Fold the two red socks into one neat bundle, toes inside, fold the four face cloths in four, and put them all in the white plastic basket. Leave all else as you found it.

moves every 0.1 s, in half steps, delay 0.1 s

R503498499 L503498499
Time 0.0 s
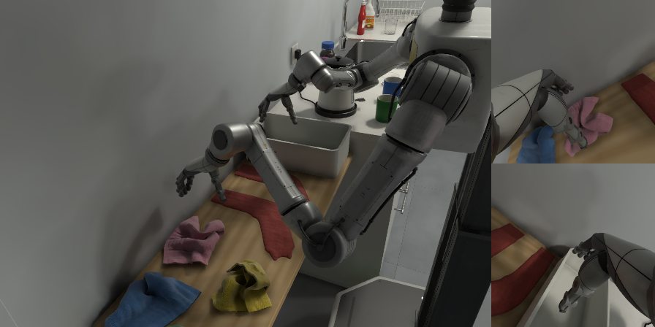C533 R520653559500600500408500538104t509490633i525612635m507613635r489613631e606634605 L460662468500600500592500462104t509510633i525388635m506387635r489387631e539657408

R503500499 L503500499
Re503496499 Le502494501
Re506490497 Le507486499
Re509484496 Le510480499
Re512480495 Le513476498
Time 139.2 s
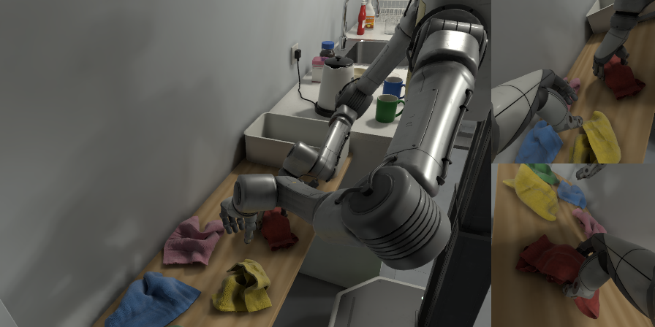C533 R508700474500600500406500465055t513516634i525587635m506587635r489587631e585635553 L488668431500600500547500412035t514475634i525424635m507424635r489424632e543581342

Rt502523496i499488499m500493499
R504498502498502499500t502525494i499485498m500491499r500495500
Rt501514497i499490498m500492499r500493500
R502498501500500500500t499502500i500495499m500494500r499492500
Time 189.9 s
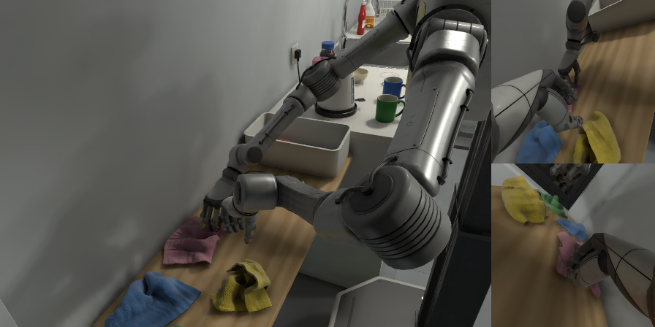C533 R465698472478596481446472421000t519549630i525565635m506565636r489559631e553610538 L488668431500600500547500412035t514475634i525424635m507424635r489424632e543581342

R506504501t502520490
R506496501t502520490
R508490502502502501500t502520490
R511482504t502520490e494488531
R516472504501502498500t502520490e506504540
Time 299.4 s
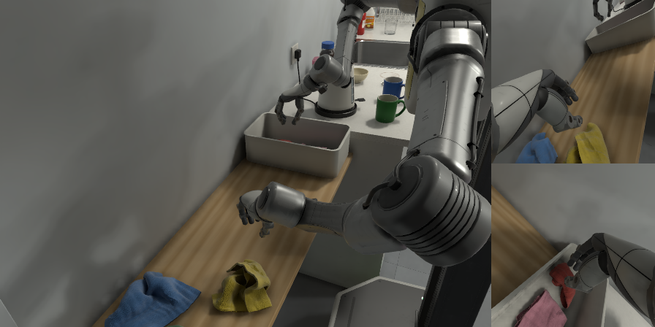C533 R529657564491600502402491517022t515532634i525570635m506569636r489570631e599563624 L499664431491598519543521412035t514475634i525424635m506424635r489423631e554576335

R491482458500486500500 L520508459511478508500
R491484458500484500500t500498500i500502500m500503500r500502500 L521510457511478508500t499503500i500497500m500497500r500497500
R491486458500484500500 L520512456511476508500t499504500i500496500m500496500r500496500
R490488460499486502500t500498500r500502500e470494488 L519514458511476508500i500497500m500497500
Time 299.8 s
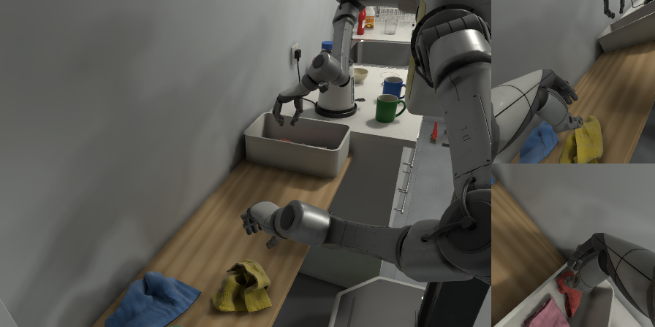C533 R527654555491600501401491506025t515531634i525571635m506571636r489571631e593562622 L502665422482595525555531422040t514477634i525421635m506421635r489420631e577587332

R491488458499486502500 L519516460510476508500
R493490459499486502500t500497500i500502500m500502500r500503500 L518518462509478509500t500502500i500498500m500498500r500498500
R493494459500486500500i500503500m500503500r500503500 L517518464508478511500t500503500i500497500m500497500r500497500
R493496462500486500500i500502500m500502500 L517520466508478511500r500498500
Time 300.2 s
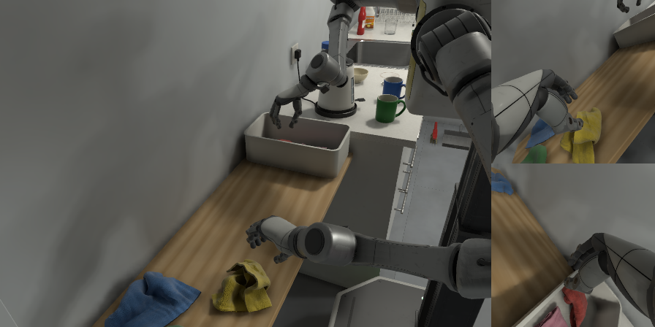C533 R525652547490600500401490496029t515528634i525574635m506574636r489574631e587562619 L505669414472592528564540435046t514480634i525418635m506418635r489418631e598598336

R494498460499488502500t500499500 L516524467509478509500
R494500460498488504500t500499500e473508483 L515530469506480510500t500502500i500498500m500498500r500498500
R494500460498488504500 L515534472506480510500t500502500i500498500m500498500
R495498463501488503500 L514540471508480511500t500503500i500497500m500497500r500497500
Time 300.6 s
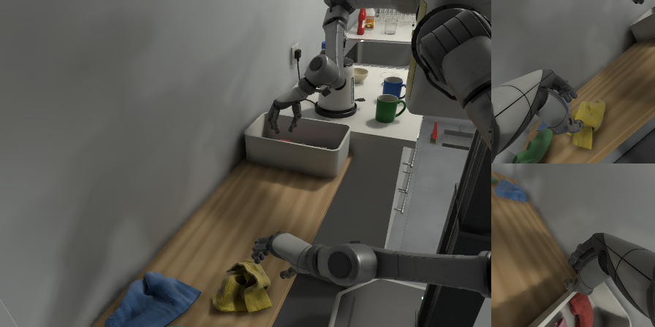C533 R523652538489599498401488487031t515527634i525574635m506575636r489575631e581563615 L507675407462588528570548447050t513482634i525416635m506416635r488415631e615609346

R498500462501488503500 L514546471508480511500t499504500i500497500m500497500r500496500
R498500462498488504500 L514550474506480510500
R498502462497490505500 L514552474506482510500t500502500
R497502464497490505500e479510484 L511554476506482510500i500499500
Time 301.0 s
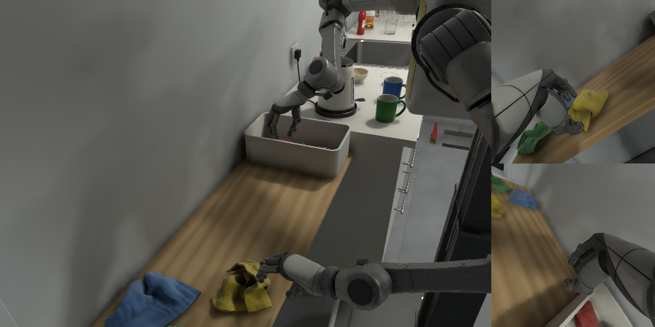C533 R522652531487599497403487480032t515527634i525574635m506575636r489575631e578565613 L509684402453584527573555459057t513486634i525413635m506413635r488412631e624617356

R498502467500490504500e477510480 L509552480504484509500
R498502471500492504500e484512487 L507546483502486508500
R501502478 L508534486501490507500
R502500488499496502500 L507522492500492504500
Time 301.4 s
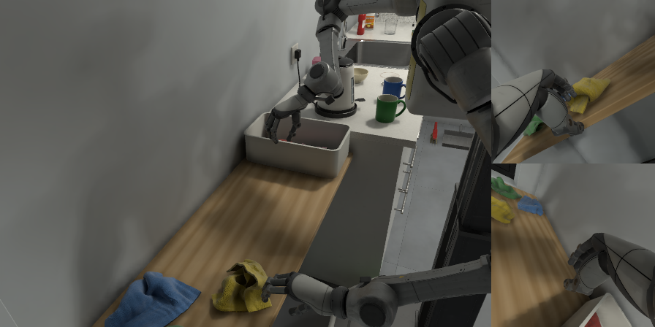C533 R520653524484599496405483474032t515527634i525574635m506575636r489575631e574568609 L510695397444579524573561469057t513486634i525413635m506413635r488412631e630627371

R503500495
hold
L500498500
hold
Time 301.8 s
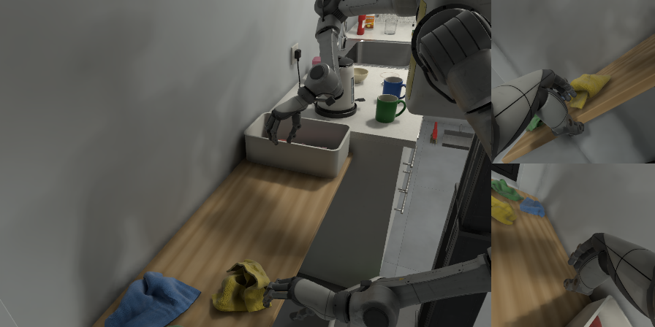C533 R521653523484599495405483473032t515527634i525574635m506575636r489575631e574569609 L510696396443579523573561470057t513486634i525412635m506413635r488412631e630628373

hold
hold
R503498499
hold
R501498498
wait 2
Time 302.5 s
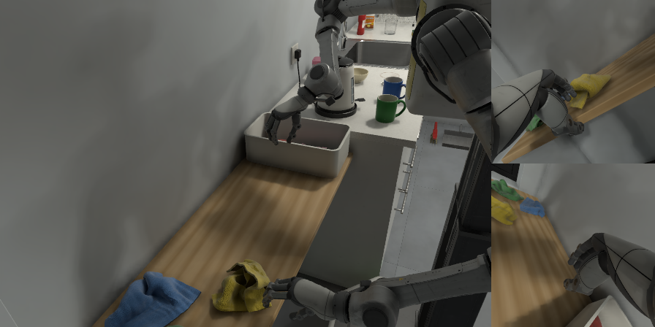C533 R520653523484599495405483473032t515527634i525574635m506575636r489575631e573569609 L510696396443579523573561470057t513486634i525412635m506413635r488412631e630628373

L500496496500506500500
L499492490500510500500
L494488481501516498500
R503498499 L492486477499522497500t500498500i500502500m500502500r500502500
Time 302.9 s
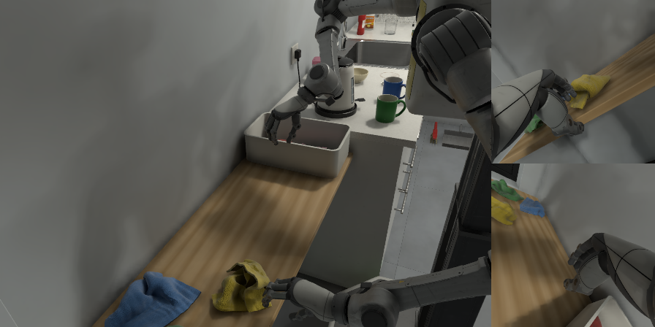C533 R520653523484599495405483473032t515527634i525574635m506575636r489575631e573569609 L510695395444579526572561467057t513486634i525412635m506413635r488412631e626625366

L488484475499526497500t500496500m500501500r500503500
L488484475498528499500t501490500i500505500m500503500e440460431
L487486477498530499500t500499500i500501500m500501500e434460437
L488486480499530497500t500494500i500504500m500503500r500503500
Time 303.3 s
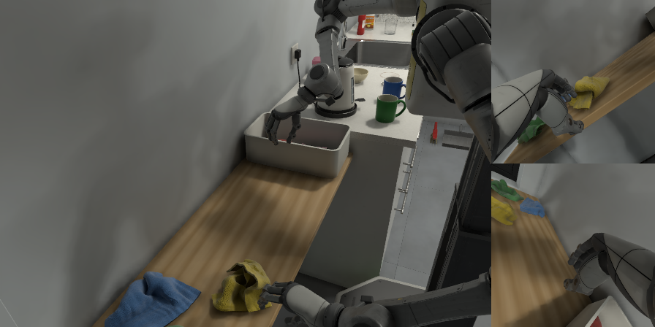C533 R520653523484599495405483473032t515527634i525574635m506575636r489575631e573569609 L507693391451580535565560453049t514480634i525416635m506415635r488414631e614617351

L487486482499530497500t500501500i500501500m500501500r500501500
L488490484499530497500t500497500i500502500r500502500
L488492489499530497500t500502500m500501500
L490494492498530499500t500499500i500502500m500502500
